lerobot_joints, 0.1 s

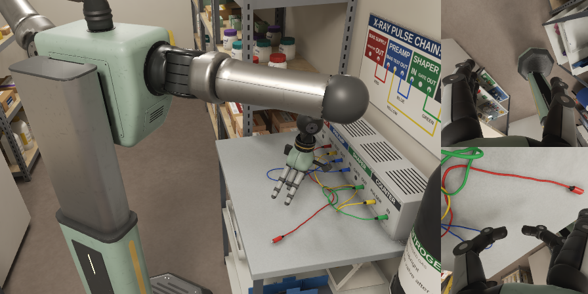R joints 71 94 -97 121 -67 -5 -57, 298 -448 91, -4 10 -99, -99 15 6, 22, tips 0 -21 128, 23 102 130, 0 19 131, -23 100 131. L joints -12 123 19 133 -69 26 -123, 373 357 327, 0 0 -100, 0 -100 0, 126, tips 0 76 145, 23 -74 147, 0 -74 147, -23 -74 147. Torso joints 803. Camera -592 -688 819, 73 42 -54, 47 -88 -4
{"right_j1.pos": 71.2, "right_j2.pos": 94.4, "right_j3.pos": -96.7, "right_j4.pos": 121.2, "right_j5.pos": -66.9, "right_j6.pos": -5.3, "right_j7.pos": -57.1, "right_grip.pos": 17, "right_thumb_x.pos": 0.0, "right_thumb_y.pos": -20.7, "right_thumb_z.pos": 128.5, "right_index_x.pos": 23.0, "right_index_y.pos": 102.2, "right_index_z.pos": 129.5, "right_middle_x.pos": 0.0, "right_middle_y.pos": 19.1, "right_middle_z.pos": 130.8, "right_ring_x.pos": -23.0, "right_ring_y.pos": 100.4, "right_ring_z.pos": 131.2, "left_j1.pos": -11.7, "left_j2.pos": 123.2, "left_j3.pos": 18.7, "left_j4.pos": 133.4, "left_j5.pos": -69.2, "left_j6.pos": 26.0, "left_j7.pos": -122.7, "left_grip.pos": 100, "left_thumb_x.pos": 0.0, "left_thumb_y.pos": 75.8, "left_thumb_z.pos": 144.9, "left_index_x.pos": 23.0, "left_index_y.pos": -74.1, "left_index_z.pos": 146.5, "left_middle_x.pos": 0.0, "left_middle_y.pos": -74.1, "left_middle_z.pos": 146.5, "left_ring_x.pos": -23.0, "left_ring_y.pos": -74.1, "left_ring_z.pos": 146.5, "t1.pos": 802.7}

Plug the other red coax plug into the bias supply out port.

{"right_j1.pos": 70.5, "right_j2.pos": 98.0, "right_j3.pos": -100.1, "right_j4.pos": 125.1, "right_j5.pos": -66.5, "right_j6.pos": -8.4, "right_j7.pos": -77.5, "right_grip.pos": 18, "right_thumb_x.pos": 0.0, "right_thumb_y.pos": -21.4, "right_thumb_z.pos": 129.0, "right_index_x.pos": 23.0, "right_index_y.pos": 101.5, "right_index_z.pos": 129.6, "right_middle_x.pos": 0.0, "right_middle_y.pos": 20.0, "right_middle_z.pos": 130.1, "right_ring_x.pos": -23.0, "right_ring_y.pos": 103.3, "right_ring_z.pos": 128.3, "left_j1.pos": -11.8, "left_j2.pos": 123.2, "left_j3.pos": 18.7, "left_j4.pos": 133.4, "left_j5.pos": -69.2, "left_j6.pos": 26.0, "left_j7.pos": -122.7, "left_grip.pos": 100, "left_thumb_x.pos": 0.0, "left_thumb_y.pos": 75.8, "left_thumb_z.pos": 144.9, "left_index_x.pos": 23.0, "left_index_y.pos": -74.1, "left_index_z.pos": 146.5, "left_middle_x.pos": 0.0, "left_middle_y.pos": -74.1, "left_middle_z.pos": 146.5, "left_ring_x.pos": -23.0, "left_ring_y.pos": -74.1, "left_ring_z.pos": 146.5, "t1.pos": 802.7}
